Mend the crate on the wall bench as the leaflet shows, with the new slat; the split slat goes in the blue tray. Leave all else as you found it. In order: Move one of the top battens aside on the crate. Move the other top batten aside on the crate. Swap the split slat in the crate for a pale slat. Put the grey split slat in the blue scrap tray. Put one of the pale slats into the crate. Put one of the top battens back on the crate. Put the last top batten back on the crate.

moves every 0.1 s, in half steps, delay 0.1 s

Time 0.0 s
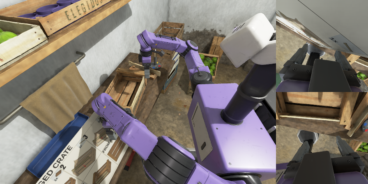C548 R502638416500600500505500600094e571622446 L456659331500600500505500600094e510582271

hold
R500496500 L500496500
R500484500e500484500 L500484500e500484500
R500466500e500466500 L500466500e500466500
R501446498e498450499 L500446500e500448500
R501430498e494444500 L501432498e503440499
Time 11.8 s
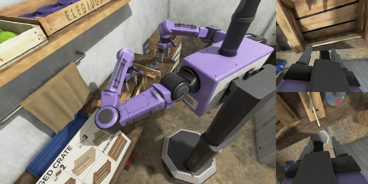C548 R526645460500600500562500578064e600613481 L471649394500600500562500578064e464610310

B536503571
B533503566
R503498499 B531503562
L503498499 B528502554
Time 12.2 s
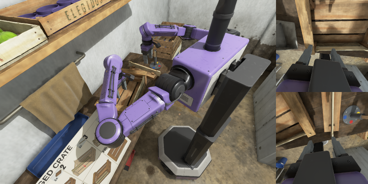C548 R502645457501600500547500588064e576613490 L460649383500600500547500588064e467610300

B524502546
R504500502 L501500503 B520502539
B517501533
B513501525
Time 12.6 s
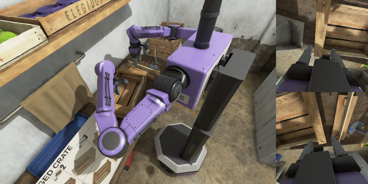C548 R484645453501600500534500594064e552613496 L452649373500600500534500594064e471610292

B508501518
R501500503 L501498503500502500500 B504501511
R504498502
R504498502
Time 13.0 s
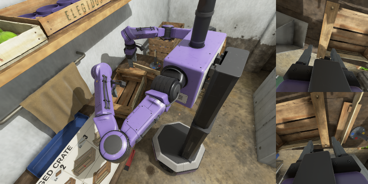C548 R477645450501600500530500596064e543613497 L449649369500600500529500596064e472609290

hold
hold
hold
hold
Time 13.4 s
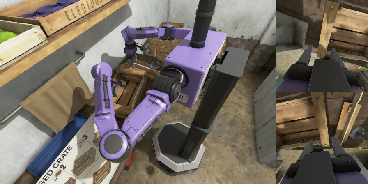C548 R478645450500600500529500596064e543613497 L450648369500600500530500595064e472608290

hold
hold
R492520508 L492512510 B500500500
R481542516 L482528518
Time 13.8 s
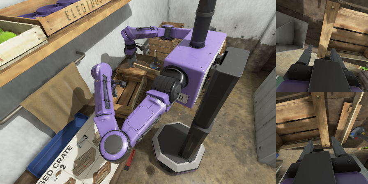C548 R477645450500600500529500596064e543613497 L450649369500600500529500596064e472608289

R469568524500502500500e500556485 L473552523500502500500e481408516
R464584529e500568478 L470568525e477424523
R471588523499502502500e505570478 L479574519
R483584515e509562482 L488570512
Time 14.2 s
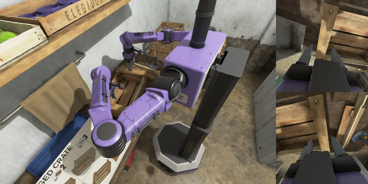C548 R472657454501600500530500595064e543622494 L445658373501600499530500595064e469594293

R493570506e512550488 L496558505
R500552500e510536491 L500546500
R500530500e505522493 L500530500
hold
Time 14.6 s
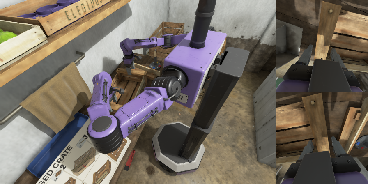C548 R471667455500600500530500595064e545629492 L445667373501600500530500595064e467593294

R500504500
R500500500500500500460 L502500501500500500460
R500500500500500500460 L502500501500500500460
R500500500500500500460 L502500501500500500460
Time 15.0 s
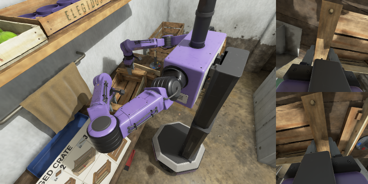C548 R471667455500600500530500595043e545630492 L445667373500600500530500595043e467593295

R500500500500500500490 L500500500500500500490
R502500501500500500490 L500500500500500500490
R502500501500500500490 L500500500500500500490
hold
hold
R500500500
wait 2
L500476500
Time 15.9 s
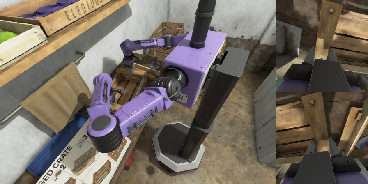C548 R471667455500600500530500595043e545630492 L445667373500600500530500595043e467593295

L500454500500502500500e506512492
L501434509500512500500e503498497
L501432518500524500500e496476509
L501446529499538502500e487456525
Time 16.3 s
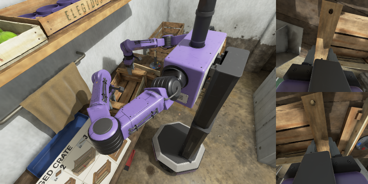C548 R471667455500600500530500595043e545630492 L445661374500600500533500594043e468594294

L500462537499544502500e483450532
L501480539500548500500
L500490541500550500500
L501496544500552500500
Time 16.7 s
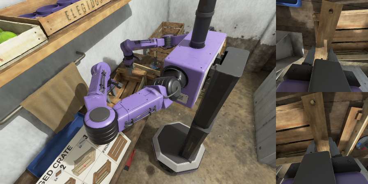C548 R471667455500600500530500595043e545630492 L445654379500600500555501584043e465586298

L502498548500552500500
L503500555500550500500
L503502560502550501500
L503506566502550501500
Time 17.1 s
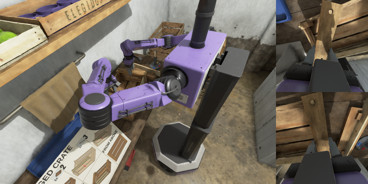C548 R471667455500600500530500595043e545630492 L445654388500600499579501562043e460578309

L505510571503552499500
L503516571501550498500
L504526569500550500500
L502538559502550501500
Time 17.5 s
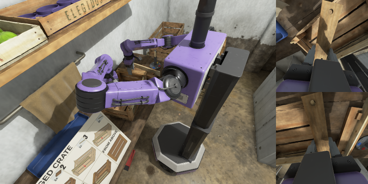C548 R471667455500600500530500595043e545630492 L445656398500600499592500540043e457575318

L501548550502552501500
L498556540502552501500
L497562533502550501500e478534543
L497570527502550501500e479540535
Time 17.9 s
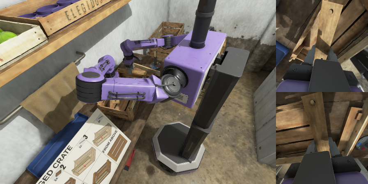C548 R471667455500600500530500595043e545630492 L445664406500600499599500512043e453576328

L497576523502550501500e480546533
L497584518502550501500e482550534
L496590516500548500500e484550534
L495594511500538500500e486550533
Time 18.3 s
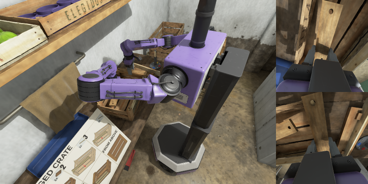C548 R471667455500600500530500595043e545630492 L445676410500600500599500484043e450583335

L497592507500526500500e489548528
L497576503501514503500
L498556499
L499532497
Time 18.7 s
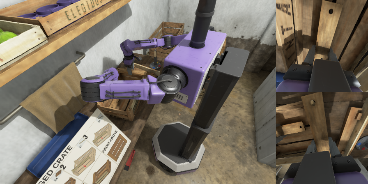C548 R471667455500600500530500595043e545630492 L445690412500600500595500469043e448591340

hold
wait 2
L500500500
hold
R500488500 L500500500500500500521
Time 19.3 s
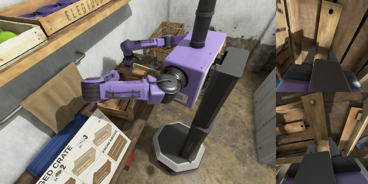C548 R471667455500600500530500595043e545630492 L444693412499600500595501469043e447593341

R500466500
R498444495500494500500e487466505 L500484500
R497432486500484500500e480462501 L501456498
R495440474500470500500e478472491 L497422492
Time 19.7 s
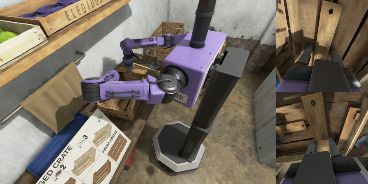C548 R471662455500600500529500596043e543626493 L444692412499600500595501469064e447592340

R494454467500460500500e476482484 L493396480
R492474462500452500500 L487386462
R491486459500450500500 L481386442
R490494457500450500500 L473394424499500497464e529476397
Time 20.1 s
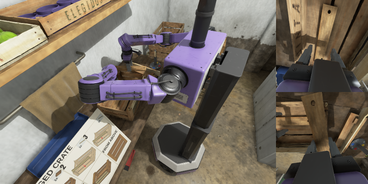C548 R470655451500600500511500599043e540623491 L443679409499600500595501469064e449586334

R489496454500450500500 L468406409e535494389
R488498450500450500500e475494472 L465420397e541512385
R486498444500450500500e472482473 L462434389
R483500441502450501500e471486466 L463452391
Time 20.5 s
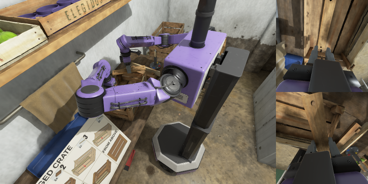C548 R468655443500600500483500598043e537624486 L439663396500600501595501469028e455584317

R480502438500450500500 L467468402
R481508436500450500500 L476482427
R484518439500450500500 L485492457
R488530445499450502500e484534450
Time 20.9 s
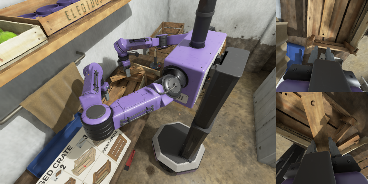C548 R465655432501600500453500588043e531623478 L433656379500600501595500469028e463590300

R493542454499450502500e494548452 L498500495
R497552460499450502500
R501562466500450500500
R504570469500450500500 L501500498
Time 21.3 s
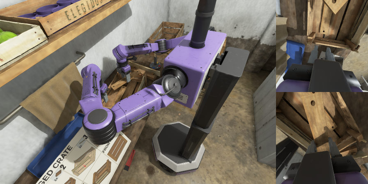C548 R464661425500600500432500574043e530628472 L433656378500600500595500469028e463591300

R507576473500448500500e516558466
R508582475499450502500e522560468
R511590479499450502500e526560469
R511594483500456500500e526554474
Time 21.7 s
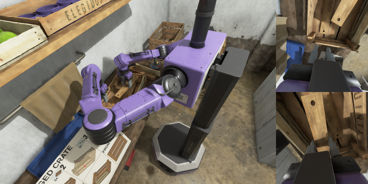C548 R465674420500600500412500548043e533639465 L433656378500600500595500469028e463591300

R509596489502466501500e524546478
R505584493502480501500e519536484
R503566497e515524489
R503544499e511516494
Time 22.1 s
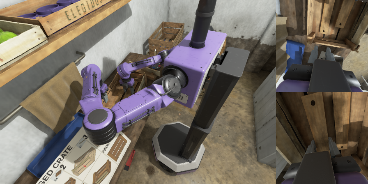C548 R466689418501600501405500532043e536646462 L433656378500600500595500469028e463591300

hold
hold
hold
R499500502
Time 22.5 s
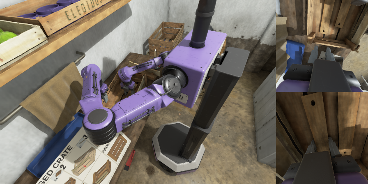C548 R466693418500600500405500531043e537647462 L433656378500600500595500469028e463591300

hold
R499500502500500500521
hold
hold
hold
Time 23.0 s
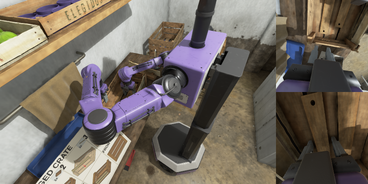C548 R466693418500600500405500531064e537647462 L433656378500600500595500469028e463591300

R500496500
R500474500
R503448499
R509418499e487476516
R519398497e485470522
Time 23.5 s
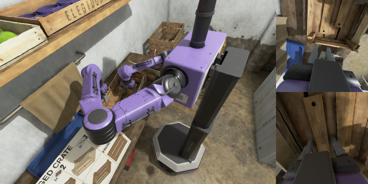C548 R466689418500600500405500531064e537645463 L433656378500600500595500469028e463591300

R536390496e484454543
R555394492501498498464e485436563
R576406490e494434573
R586420490e500440567
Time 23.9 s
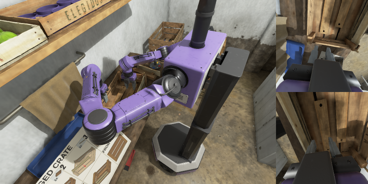C548 R474670417499600500405499531028e534636472 L433656378500600500595500469028e463591300

R583436489
R568452492
R544470494
R523486497
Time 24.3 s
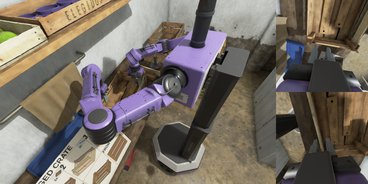C548 R484661416499600501405499531028e534630479 L433656378500600500595500469028e463591300

hold
hold
hold
R498516484498498499500
R494534472
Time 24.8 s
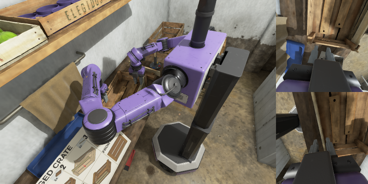C548 R486660416500600500405500531028e534628480 L433656378500600500595500469028e463591300

R494554467e504548465
R495566474e511556468
R498572484e520560473
R500568494e524554479
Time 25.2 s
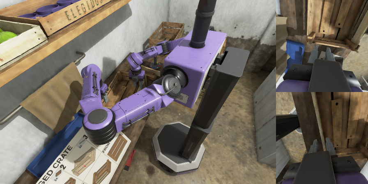C548 R485669411501600500405501530028e535636475 L433656377500600500595500469028e463591300

R501548498
hold
hold
R500502500499500502472
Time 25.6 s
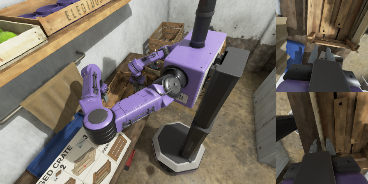C548 R485676411501600500405501530028e538641473 L433656378500600500595500469028e463591300

hold
hold
hold
hold
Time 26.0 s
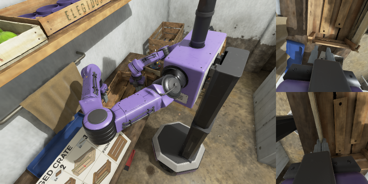C548 R485676411500600500405500530006e538641473 L433656378500600500595500469028e463591300

hold
R500478500
R500456500
R500432500e475452513
R500424500e472442515
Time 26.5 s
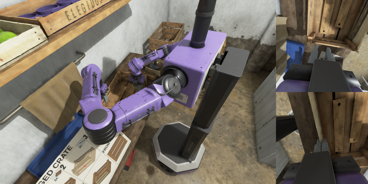C548 R485671411500600499405500530006e536637474 L433656378500600500595500469028e463591300

R500420500e473440513
R501418503e475434513 L503500503
R505412515501498498500e482432523 L523500518
R510412534501494498500e493426538 L547502537
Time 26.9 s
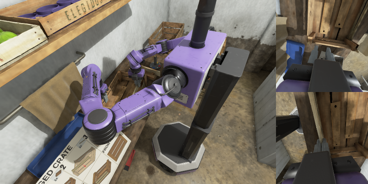C548 R485658411500600500404500530006e532627477 L433656378500600500595500469028e463590300

R520430567500490500500e516432565 L574502557
R529454597500484500500 L592502571
R535476620500480500500 L602502577
R539488631501478498500 L608504579
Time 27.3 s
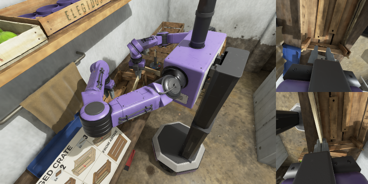C548 R488649421500600500403500524006e534619485 L444656387500600500595500469028e460587305

R539492635501478498500 L608504579e473454582
R540494633501478498500 L608504579e474454593
R540492633501478498500e598496573 L606500579e478456601
R539492635501478498500e602484568 L606496579e485454609
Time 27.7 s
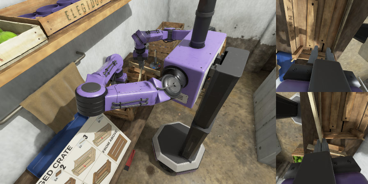C548 R494647442500600499401500512006e547619499 L461657399500600499595500469028e456579317

R539492635501478498500 L607492581e494454614
R539490635500478500500e603480554 L606492579e501458617
R540488633500478500500e603480545 L599500574e506468615
R540486633502478501500 L588512565e508480605
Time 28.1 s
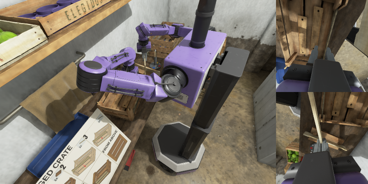C548 R500646467500600499400500498006e567616511 L479656414499600499595500469028e454570340

R540484633502478501500e594476528 L563532548e503498586
R540484633503476499500e589478521 L538544529e499512560
R538484633501478498500e584470517 L516538513
R537484630501478498500 L507524505
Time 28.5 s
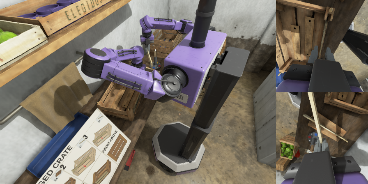C548 R507643489500600499401500485006e582613515 L488662420500600499595500469028e454570352

R537482630500478500500
R539482631502478501500e561482504
R540484633502478501500e551482502
R539484631502478501500e545474501
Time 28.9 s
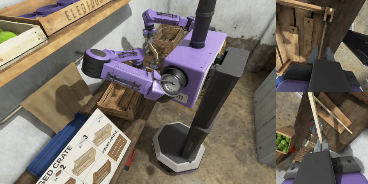C548 R512641507500600499403500474006e590611516 L488663420500600500595500469028e454570353

R535484619500480500500
R531486602500482500500
R521490569
hold
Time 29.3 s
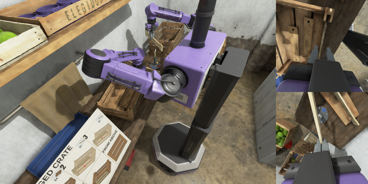C548 R518638527500600499407500463006e597607516 L488663420500600500595500469028e454571353

hold
hold
hold
hold
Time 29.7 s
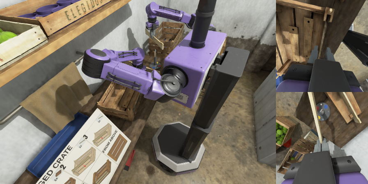C548 R518638529500600499407500462006e597607516 L488663420500600500595500469028e454570353

hold
L500522500
L500546500
L501576498e488538530
L501590498e486548533
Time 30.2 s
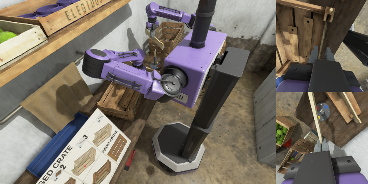C548 R518638529500600500407500462006e597607516 L488667420500600500595500469028e453573355

L501592498e488550534
L503586499e490548530
L503578499e492546529
L501570498e493542523
